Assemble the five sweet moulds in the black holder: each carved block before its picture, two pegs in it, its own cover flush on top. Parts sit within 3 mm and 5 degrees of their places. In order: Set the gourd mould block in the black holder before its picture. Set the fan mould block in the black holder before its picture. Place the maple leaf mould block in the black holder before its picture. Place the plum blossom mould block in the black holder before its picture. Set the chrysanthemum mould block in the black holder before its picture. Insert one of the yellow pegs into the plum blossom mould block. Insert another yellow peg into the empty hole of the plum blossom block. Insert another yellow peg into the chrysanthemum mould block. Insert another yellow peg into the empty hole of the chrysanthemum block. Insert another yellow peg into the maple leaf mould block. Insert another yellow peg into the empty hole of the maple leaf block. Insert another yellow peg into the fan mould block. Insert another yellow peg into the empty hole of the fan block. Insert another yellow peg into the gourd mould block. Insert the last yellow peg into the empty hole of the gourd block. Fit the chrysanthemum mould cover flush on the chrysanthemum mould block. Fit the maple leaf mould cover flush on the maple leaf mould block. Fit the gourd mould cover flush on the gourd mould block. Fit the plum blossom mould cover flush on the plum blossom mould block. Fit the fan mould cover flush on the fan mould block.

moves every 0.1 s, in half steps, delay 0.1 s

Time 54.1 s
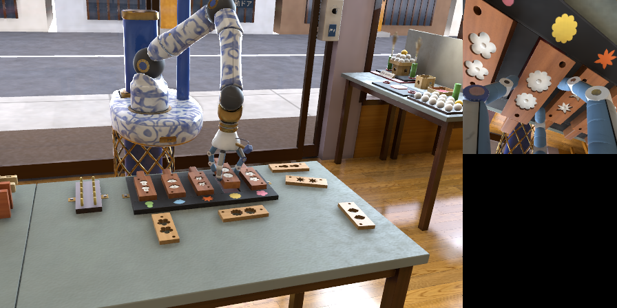C522 R500654587494600503406495467063t500456647i532519646m468519646e491532639

R500508500
R504504498
R507502496
R504506498498500496500
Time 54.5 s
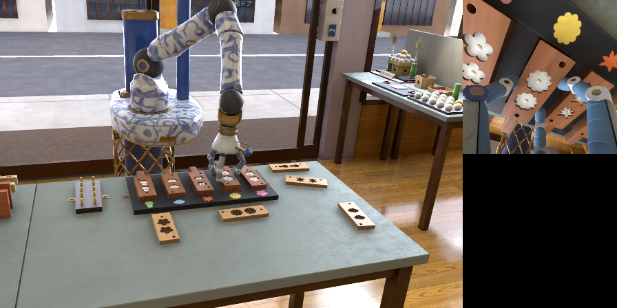C522 R500656587494600503406495467063t500456647i532519646m468519646e492533638

R498510501498500492500
R496512502498500492500
R496510502497500495500
R496506502498500496500
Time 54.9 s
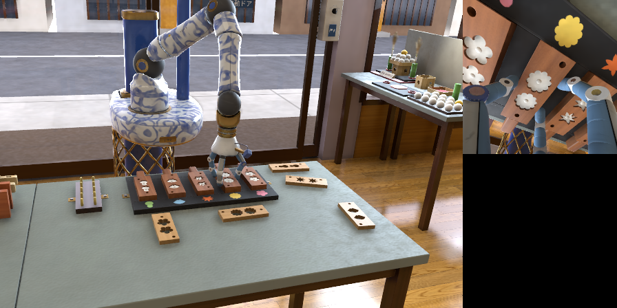C522 R500658587498600502406499467063t500456647i531519646m468519646e491533636

hold
hold
R500500500
Rt500510498i498495499m503495499
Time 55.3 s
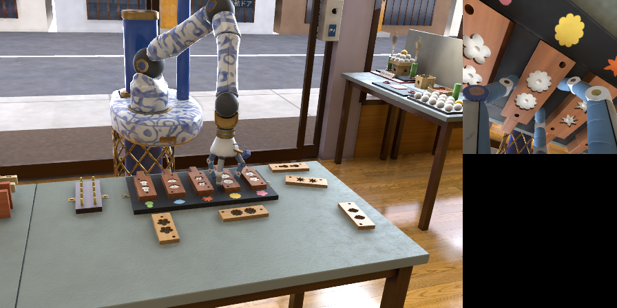C522 R500659587499600501406500467063t500456647i531519646m468519646e490532636

R500502500t500503500i500498500m501498500
Rt500499500i501500500m499500500
R500500500t500499500i501500500m498500500
R500498500t500498500i502501500m497501500
R500488500t500498500i503501500m497501500
R500478500t500495500i508504500m493503500
R498474501497500499500t500493499i510505500m491505500
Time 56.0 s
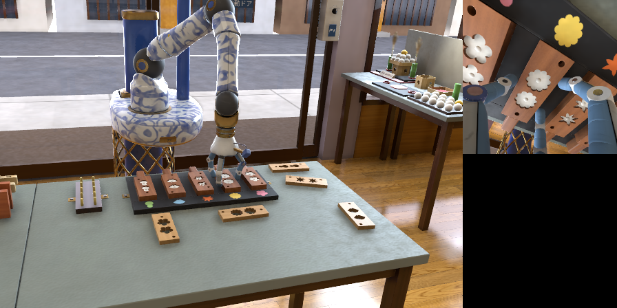C522 R500657587499600501406500467069t500453647i533521646m465521646e490532636

R498478501t500496499i509504500m492504500
R500484500t500500499
Rt500502500
hold
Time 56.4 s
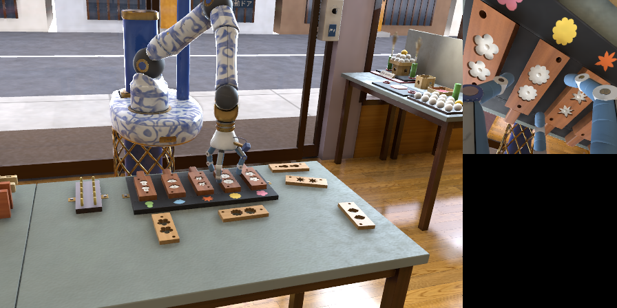C522 R500653587500600500406500467084t500448646i542525646m458525646e488529638

hold
R487496493t500503500i498498500m502498500
R475492486t500509500i493495500m507496500
R459490478500494500500t500512500i490494500m510494500
R450490474500486500500t500512500i490494500m510494500
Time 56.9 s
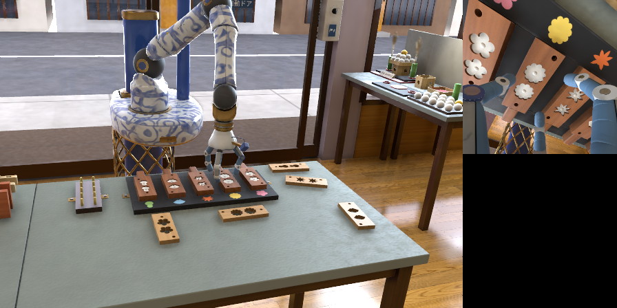C522 R498653586500600500406500467079t500453646i541524646m459524646e487528637

R445490472500476500500t500512500i490494500m510494500
R444492470500466500500t500512500i490494500m510494500
R442496471500456500500t500512500i490494500m510494500
R441498470500446500500t500512500i490494500m510494500
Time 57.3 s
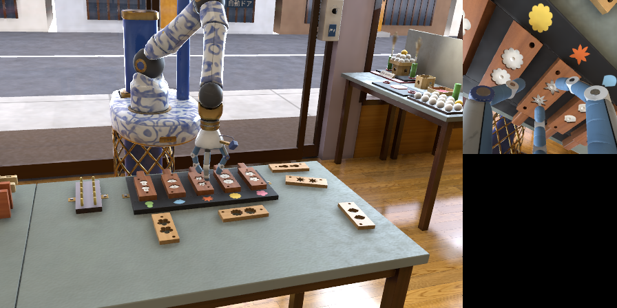C522 R487651580500600500412500452050t500468646i529517646m471517646e481525631

R444498470500436500500t500512500i490494500m510494500
R445500472500428500500t500505500i490495500m510495500
R442500471500424500500t500505500i496498500m505498500
R442500471500422500500t500501500i498499500e454494463
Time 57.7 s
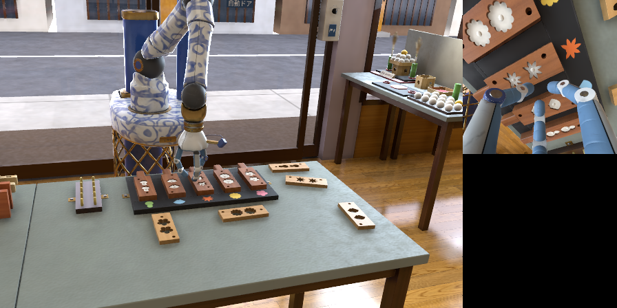C522 R475651573500600500442500419024t500482646i518510647m482510647e472522622

R442500471500422500500t500505499i496498498m504498498e455496465
R444500470500420500500t500501500i498499500m502499500e450496465
R444498470500422500500t500502499i497498499m503498499e447496467
R441498470499422498500t500504498i494496497m506496497e446498469
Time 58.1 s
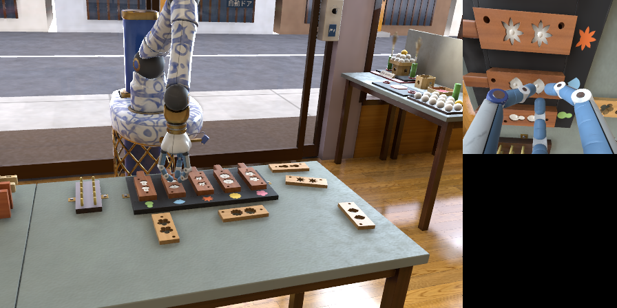C522 R464651568499600500487500401017t500484646i515509646m486509646e461521614

R442500471499422498500t500499501i500500501m499500501e447500471
R442500471500422500500t500498501m498501501e445502472
R444500470500422500500i503502502
R444500470500422500500
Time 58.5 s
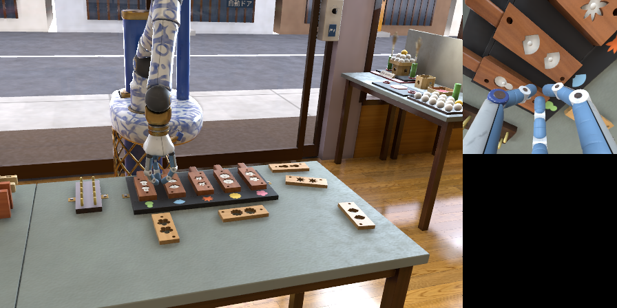C522 R451651561500600500549500413013t500485646i512507646m488507646e450521608

R442500471500422500500
R442498471500422500500
R444498470500422500500
R444500470500424500500
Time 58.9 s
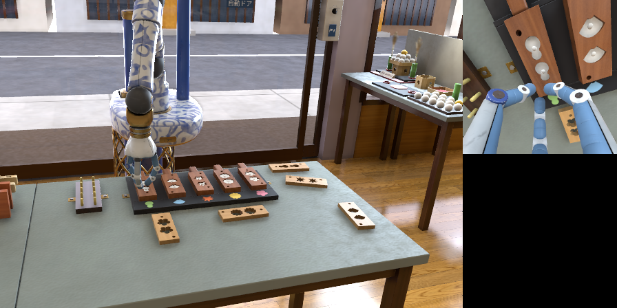C522 R439651555500600500589500454016t500484646i514508647m486508646e437522603

R444500470500428500500
R443500473499436498500
R442500471499446498500
R442500471500456500500
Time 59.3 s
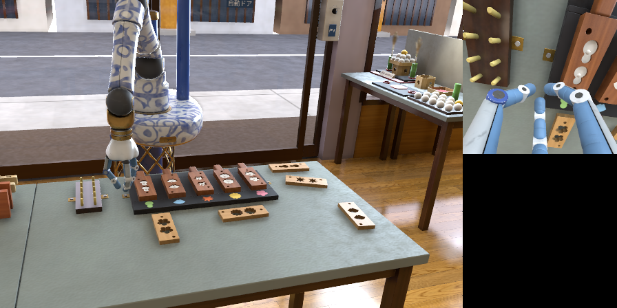C522 R427651548500600500600500504016t500484646i514508647m486508646e425524600

R444500470498466501500
R447498471498476501500
R456500480500486500500
R469500484
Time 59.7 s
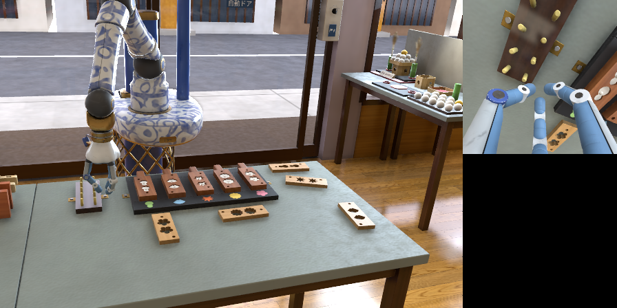C522 R415651542500600500595500530016t500484646i514508647m486508646e416528598

R484500490
R493500495
hold
hold
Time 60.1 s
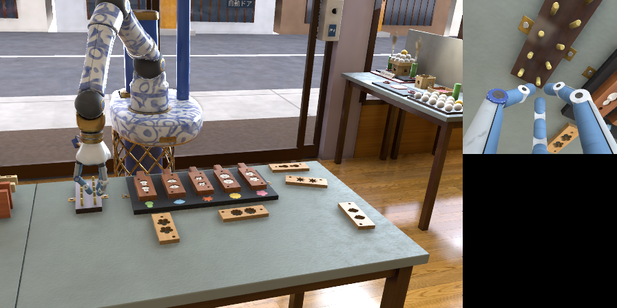C522 R411651540500600500595500532016t500484646i514508647m486508646e413530597

hold
R495510503
R490524503
R492530502
R496528502
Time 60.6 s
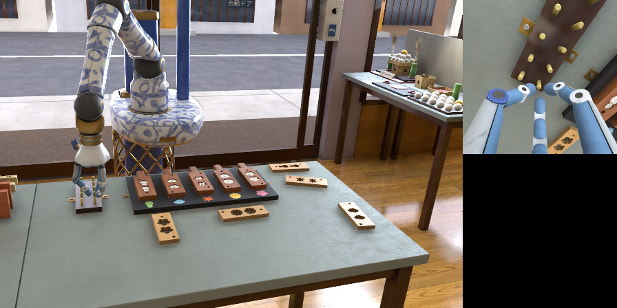C522 R410653540500600500595500532016t500484646i514508647m486508646e413531596

R500518500
R500510500
hold
hold
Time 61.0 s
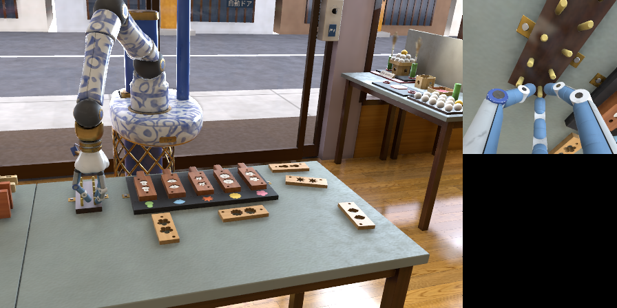C522 R409657540500600500595500532016t500484646i514508647m486508646e412533594

hold
Rt500505500i496497500m504498500
hold
Rt500505500i496497500m504498500
Rt500505500i495498500m504498500
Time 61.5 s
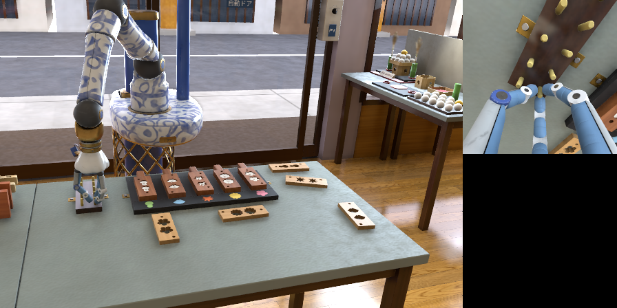C522 R409657540500600500595500532009t500488646i511506647m489507647e412533594

Rt500505500i495498500m504498500
Rt500500499i498499499m501499499
Rt500505497i492495495m508495495
Rt500511493i485491489m515491489
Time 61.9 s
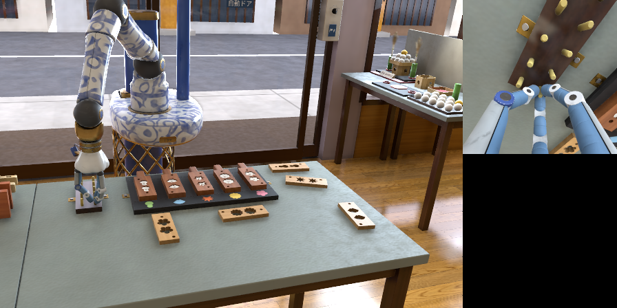C522 R409657540500600500595500532005t500490647i509505647m490506647e412533594

Rt500515492i482490487m519490487
Rm518490488
R500492500
R500480500
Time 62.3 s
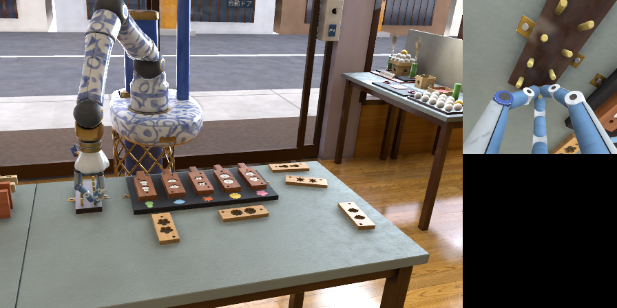C522 R409657540500600500595500532002t500492646i508504646m491505646e412533594

R506462503
R520444508
R544440515
R574454525e547458530
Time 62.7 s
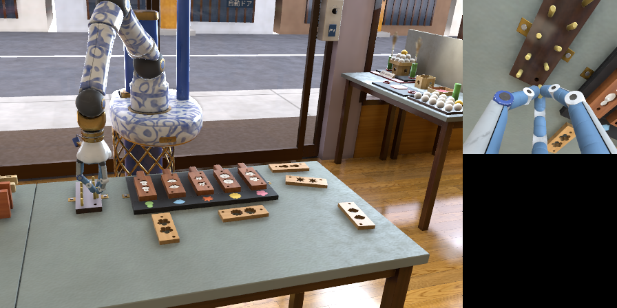C522 R412648541500600500595500532002t500492646i508504646m491505646e413528598

R595474532
R603488534
R604496536
R603500534
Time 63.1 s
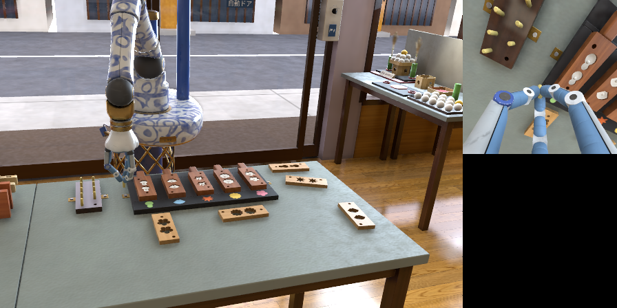C522 R432643548500600500595500532002t500492646i508504646m491505646e424521603

R603500534
R604500536500500500500
R604500536
R606500535
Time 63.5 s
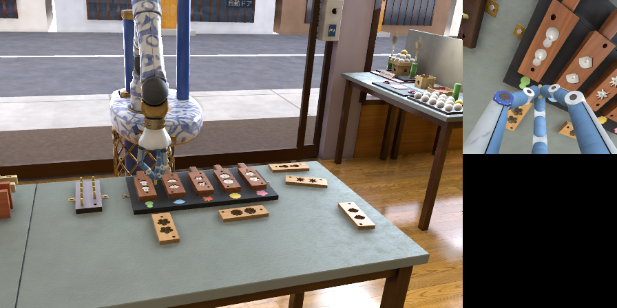C522 R451643555500600500595500532002t500492646i508504646m491505646e435519606

R606498535
R604498536
R604500536
R603500534e558508517
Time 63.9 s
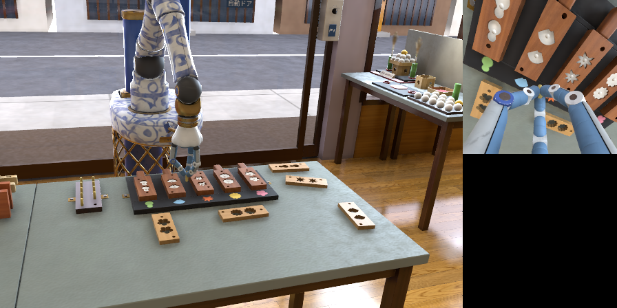C522 R476643564500600500595500532002t500492646i508504646m491505646e447519609

R603500534
R606500535
R603500534
R603500534
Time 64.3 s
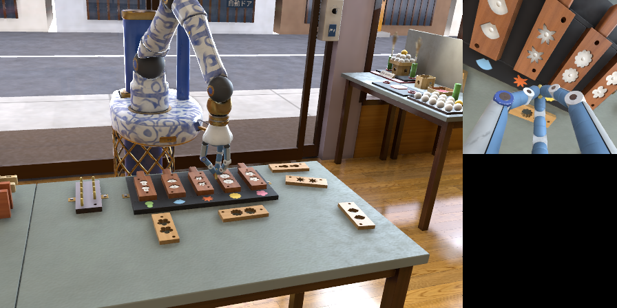C522 R498644571500600500595500532002t500492646i508504646m491505646e459521613

R603500534
R604500536
R599504534
R594510533
